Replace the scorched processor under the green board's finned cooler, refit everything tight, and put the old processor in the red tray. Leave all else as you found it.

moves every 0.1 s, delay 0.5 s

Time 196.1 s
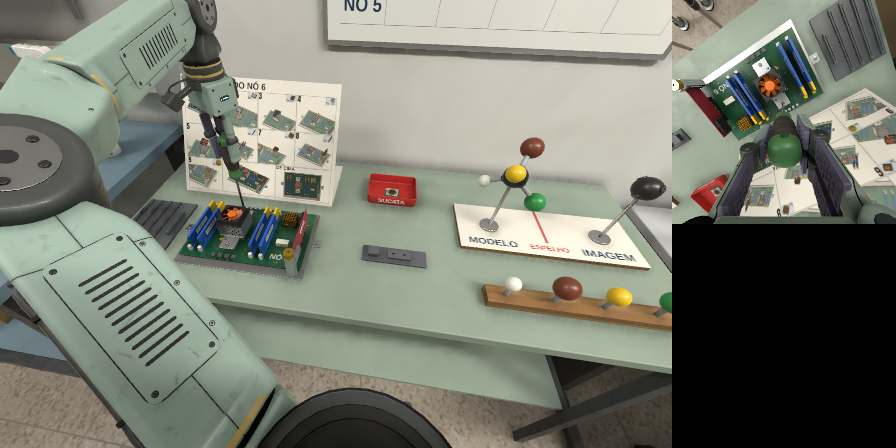C546 R447583382499600500430500571031e441539294 E509546

R500503498500557499500
R500503498499556499500
R499503498500556500500
R499503498500556499500
R498503498499556499500
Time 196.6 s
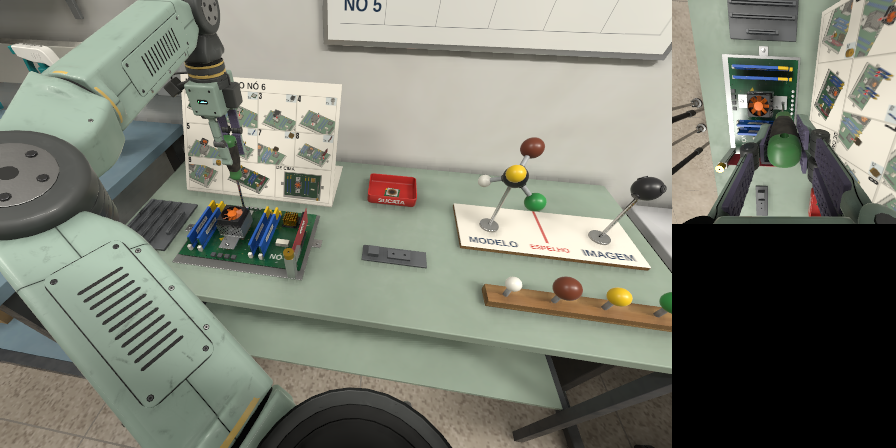C546 R448583381499600500523500597031e439543294 E509546

R498503499499557499500
R498503499499557499500
R498503500499557499500
R498503500499556500500
R498503500499557500500
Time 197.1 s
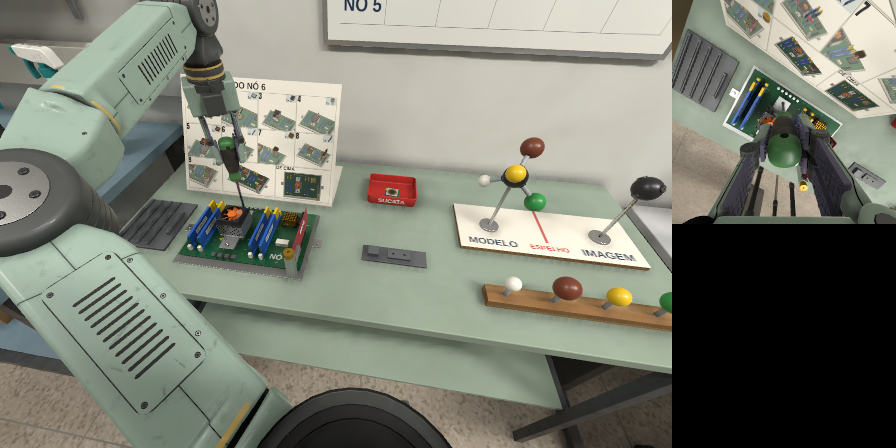C546 R447583380499600500596501529031e437547294 E509546

R498503501499555499500e500501499
R498503502499556499500
R498503502499556500500
R499503502499556500500
R499503502499556500500
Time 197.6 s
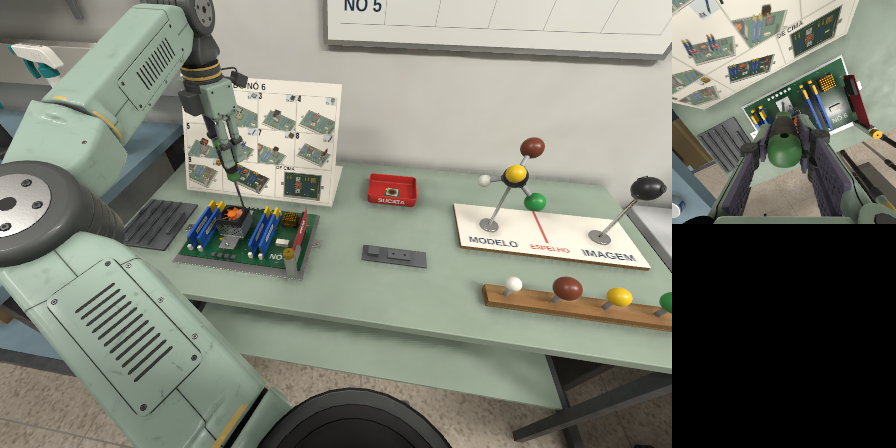C546 R446583380499600500573501432031e436550294 E509546

R499503502499556500500
R500503502499555499500e502495500
R500503502499556500500
R501503502500553500500
R501503502499533500500
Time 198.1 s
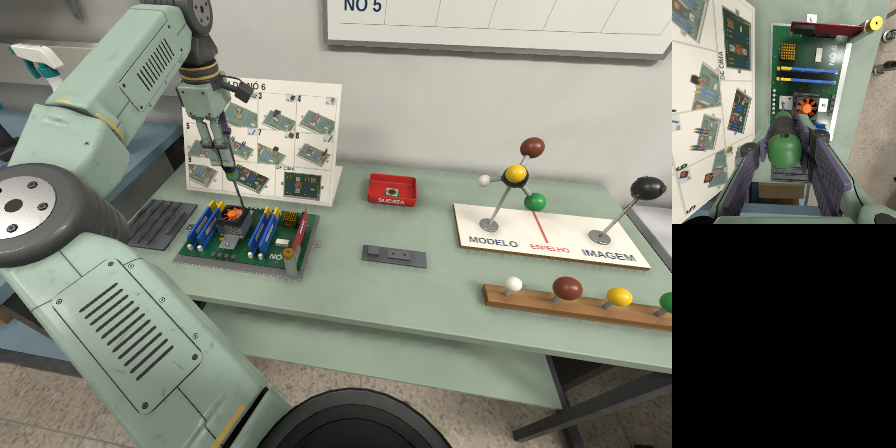C546 R445583380499600500479500402031e436551295 E509546

R500503501499511500500
R500503500500502500500
hold
hold
R499497500500481500500
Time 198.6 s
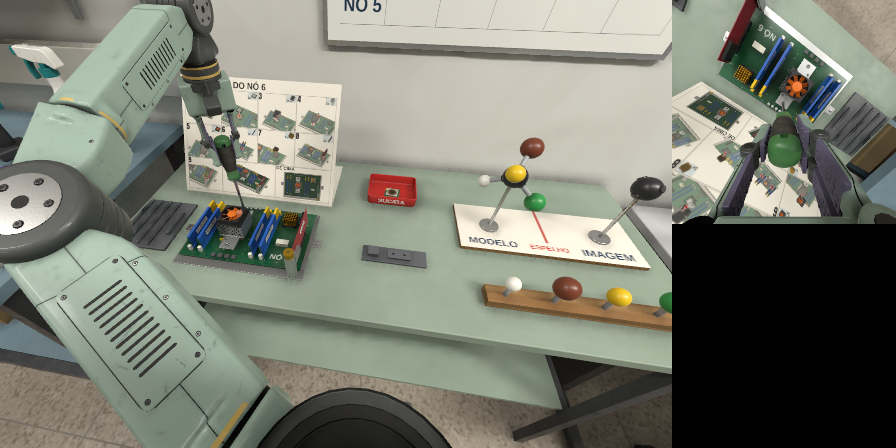C546 R445584381500600500406500467031e437551296 E509546

R499492499500461500500
R499492498500449500500
R500497497500443500500
R500500497500441500500e500491494
R500500498500441500500
